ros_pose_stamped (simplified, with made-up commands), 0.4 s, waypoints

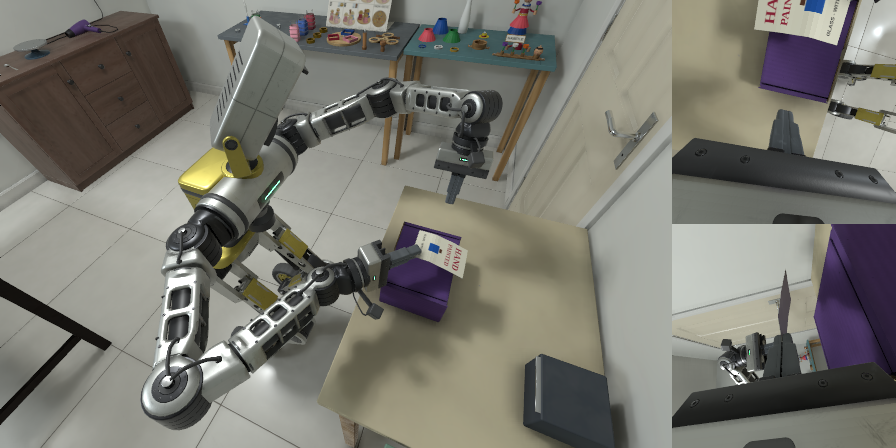R 494 -48 961, 70 71 0, 0 0 -100, 0. L 537 122 979, 0 -26 -97, -100 -1 0, 0. Base. Camera 514 -449 1502, -29 58 -76, 92 40 -5
right_pose: {position: {x: 0.4944, y: -0.0484, z: 0.9609}, orientation: {x: -0.655, y: 0.268, z: -0.268, w: 0.654}}
right_gripper: {position: 0.0001}
left_pose: {position: {x: 0.5369, y: 0.1224, z: 0.9791}, orientation: {x: 0.705, y: -0.698, z: 0.093, w: 0.092}}
left_gripper: {position: 0.0000}
base: {forward: 0.0000, left: 0.0000, turn_left: 0.000}

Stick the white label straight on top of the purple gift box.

right_pose: {position: {x: 0.4711, y: -0.0341, z: 0.9189}, orientation: {x: -0.655, y: 0.267, z: -0.268, w: 0.654}}
right_gripper: {position: 0.0004}
left_pose: {position: {x: 0.5509, y: 0.0199, z: 0.9555}, orientation: {x: 0.705, y: -0.697, z: 0.093, w: 0.091}}
left_gripper: {position: 0.0004}
base: {forward: 0.0001, left: 0.0000, turn_left: 0.000}
